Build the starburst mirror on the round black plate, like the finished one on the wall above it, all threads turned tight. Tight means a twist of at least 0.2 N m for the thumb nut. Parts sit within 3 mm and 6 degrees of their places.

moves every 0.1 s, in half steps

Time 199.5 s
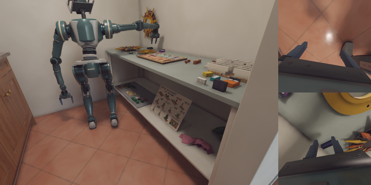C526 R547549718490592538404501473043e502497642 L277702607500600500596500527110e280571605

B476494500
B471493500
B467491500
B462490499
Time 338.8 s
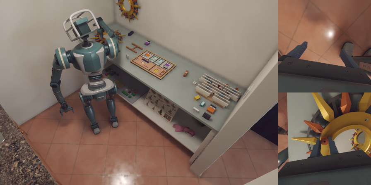C548 R394781715502600501525499597025e440747660 L304926535500600500591500542110e309796534

R498502499498538499508
hold
R500498500499502502500
R502498501499496502500
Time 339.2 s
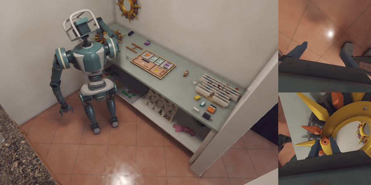C548 R393782715502600500541499591033e439748660 L304926535500600500591500542110e309796534

R502500501500476500500
R500500500502450501500
R501500498502420501500
R501500498500396500500
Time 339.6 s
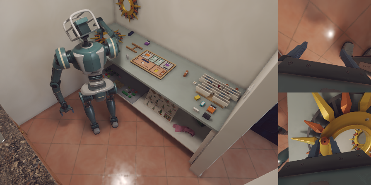C548 R394782715501600501509499600033e441747660 L304926535500600500591500542110e309796534

R500500500500384500500
R500500500500382500500
R500500500500380500500
R500500500500380500500
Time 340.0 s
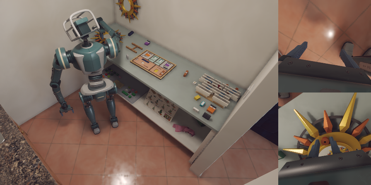C548 R394782715500600500431500573033e443744661 L304926535500600500591500542110e309796534

R500500500500382500500
R500500500500382500500
R500500500501382498500
R502500501501380498500
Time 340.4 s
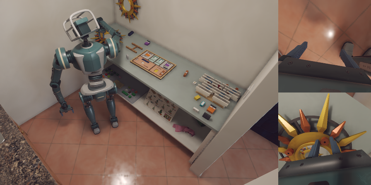C548 R394782715500600500400500496033e444742661 L304926535500600500591500542110e309796534

R500500500501380498500
R500500500500382500500
R500500500500382500500
R500498500500382500500
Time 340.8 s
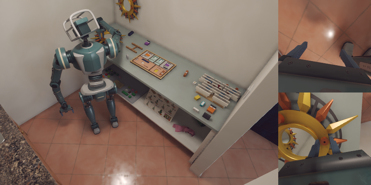C548 R394782715500600500437500422033e445739662 L304926535500600500591500542110e309796534

R500500500501380498500
R500500500501380498500
R500500500500382500500e504498498
R500500500500382500500
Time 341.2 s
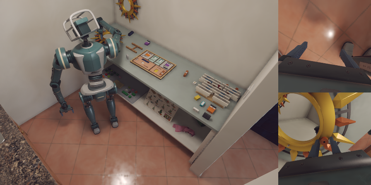C548 R394782715500600500518500402033e446738662 L304926534500600500591500542110e309796534

R500500500500382500500
R499500502500380500500
R500500500500380500500
R500500500501382498500
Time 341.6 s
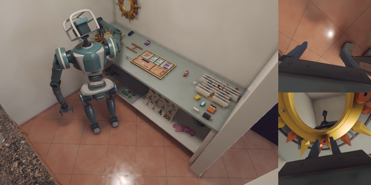C548 R394782715500600500586500449033e446736662 L304926535500600500591500542110e309796534

R500500500503382500500
R500500500500384500500
R500500500500404500500
R500500500500430500481
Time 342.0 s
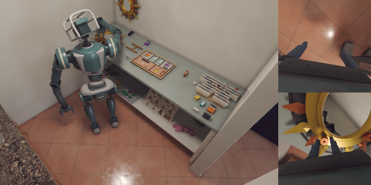C548 R394782715500600500597500526033e447735662 L304926535500600500591500542110e309796534

R500500500500462500500
hold
hold
hold
hold
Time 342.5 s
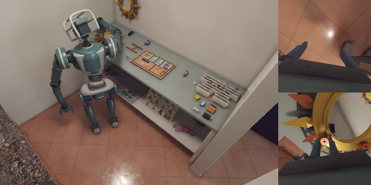C548 R394782715500600500591500542026e447735662 L304926535500600500591500542110e309796534

R500500500500524500500
R500500500500552500500
R500500500500582500500
R500500500500604500500e496512499
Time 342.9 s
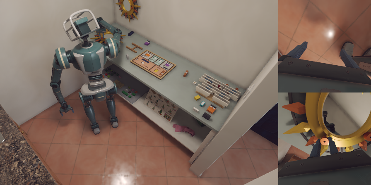C548 R394782715500600500600500509026e447735662 L304926535500600500591500542110e309796534

R500500500499616502500
R499500502499618502500
R499500502499618502500
R499500502499618502500
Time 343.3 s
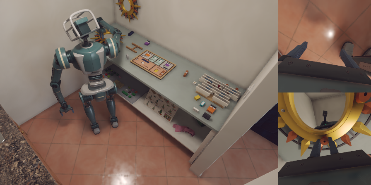C548 R394782715500600500573500432026e446737662 L304926535500600500591500542110e309796534

R500500500499618502500
R500500500500618500500
R500500500500620500500
R500500500499620502500
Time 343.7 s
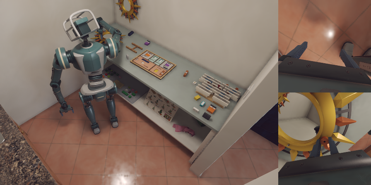C548 R393782715500600500497500400026e445738662 L304926535500600500591500542110e309796535

R500500500499618502500
R500500500499618502500e494514498
R500500500499618502500
R500500500499618502500
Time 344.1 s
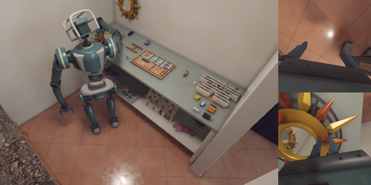C548 R394782715500600500423501436026e444740662 L304926535500600500591500542110e309796535

R500500500499618502500
R500500500499620502500
R500500500499620502500
R500500500499618502500
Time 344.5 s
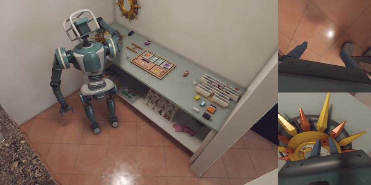C548 R394782715501600500401501517026e443742661 L304926535500600500591500542110e309796534

R500500500499618502500
R500500500500618503500
R500500500500618503500e495518496
R500500500500618503500
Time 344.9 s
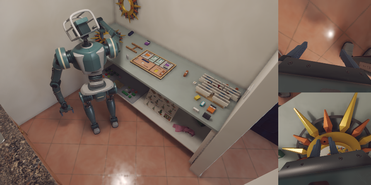C548 R394782715501600500447501585026e442744661 L304926535500600500591500542110e309796534

R500500500500618503500
R500500500499616502500
R500500500500596500500
R500500500500570500510
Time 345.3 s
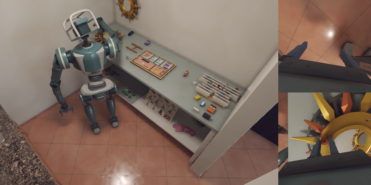C548 R394782715500600500523500597026e441746660 L304926535500600500591500542110e309796534

R500500500500538500508
hold
hold
R500500500500496500500
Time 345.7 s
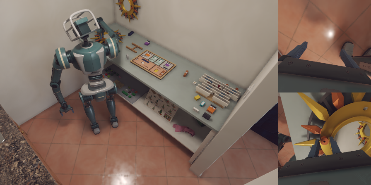C548 R394782715500600500539500592034e441747660 L304926535500600500591500542110e309796534

R500500500500476500500
R500500500500450500500
R500500500500420500500
R499498502500396500500
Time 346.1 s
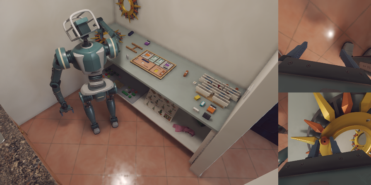C548 R394782715500600500507500600034e442746660 L304926535500600500591500542110e309796534

R499498502501384498500
R500500500501382498500
R500500500502382501500e507496501
R500498500502382501500
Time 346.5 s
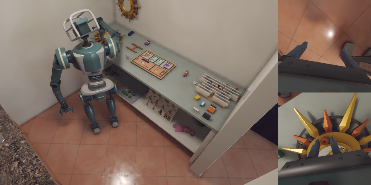C548 R394782715500600500430500572034e443743661 L304926534500600500591500542110e309796534

R500500500500380500500
R500498500501380498500
R500500500501382498500
R500500500501382498500
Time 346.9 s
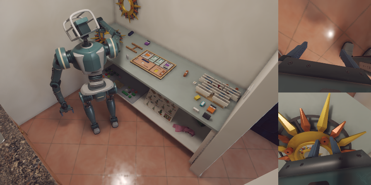C548 R394782715500600500400500494034e444741661 L304926535500600500591500542110e309796534

R500500500500382500500
R500500500500382500500
R500500500500382500500
R500500500500380500500
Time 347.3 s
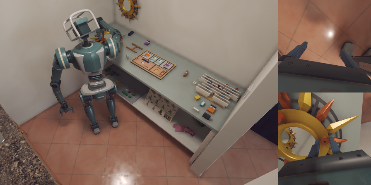C548 R394782715500600500439500421034e445739662 L304926535500600500591500542110e309796534

R500500500500380500500
R500500500503382500500
R500498500503382500500e504498501
R500500500500382500500
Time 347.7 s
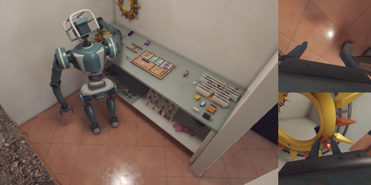C548 R394782715500600501519500402034e446737662 L304926535500600500591500542110e309796534

R500500500500382500500
R500500500501382498500
R500500500501382498500
R500500500500380500500
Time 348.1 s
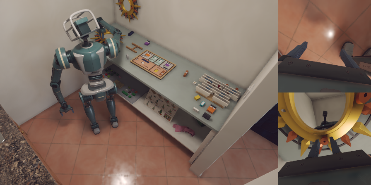C548 R394782715500600500587500450034e446736662 L304926535500600500591500542110e309796534

R500500500500380500500
R500500500501386498500
R500500500501406498500
R500500500500430500481
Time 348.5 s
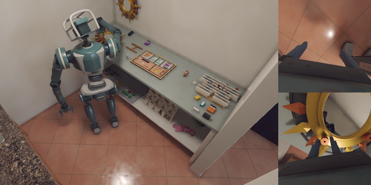C548 R394782715500600500596500526034e447735662 L304926535500600500591500542110e309796534

R500500500500462500500
hold
R500500500500498500500
hold
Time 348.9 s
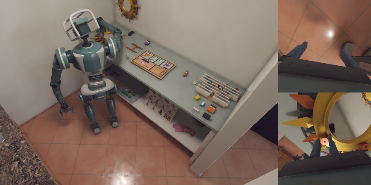C548 R394782715500600500591500543025e447734663 L304926535500600500591500542110e309796534

hold
R500500500500524500500
R500500500500552500500
R500500500500582500500
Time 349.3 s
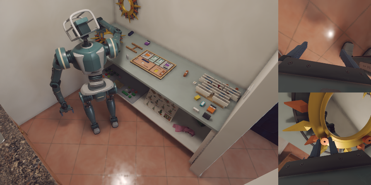C548 R394782715500600500598500519025e447735662 L304926535500600500591500542110e309796534

R500500500500604500500e496512499
R500500500499616502500
R500500500499618502500
R500500500499620502500
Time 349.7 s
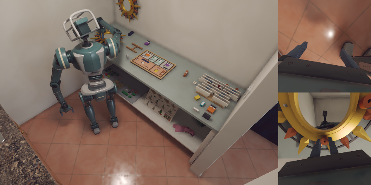C548 R394782715500600500581500441025e446736662 L304926535500600500591500542110e308796534

R500500500499620502500
R500500500499618502500
R500500500500618500500
R500500500500618500500
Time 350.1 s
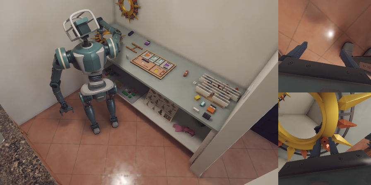C548 R394782715500600500508500400025e446738662 L304926535500600500591500542110e308796534

R500500500499620502500
R500500500499620502500
R500500500499618502500e494514498
R500500500499618502500
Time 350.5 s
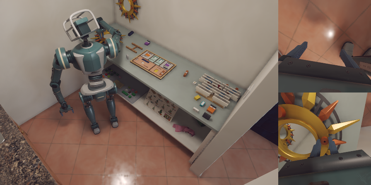C548 R394782715500600500430500428025e445739662 L304926534500600500591500542110e309796534

R500500500499618502500
R500500500499620502500
R500500500499620502500
R500500500499618502500
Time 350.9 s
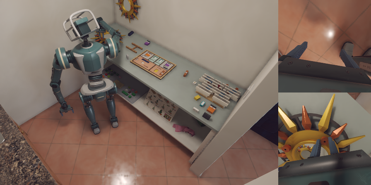C548 R394782715501600500400501506025e444741661 L304926535500600500591500542110e309796534

R500500500499618502500
R500500500499620502500
R500500500500620503500
R500500500500618503500e495518496
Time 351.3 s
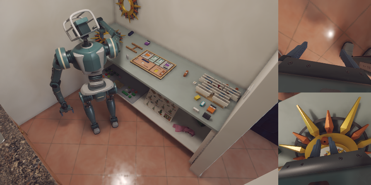C548 R394782715500600500439500579025e443743661 L304926535500600500591500542110e309796534

R500500500499618502500
R500500500500618500500
R500500500500612500500
R500500500499580502500
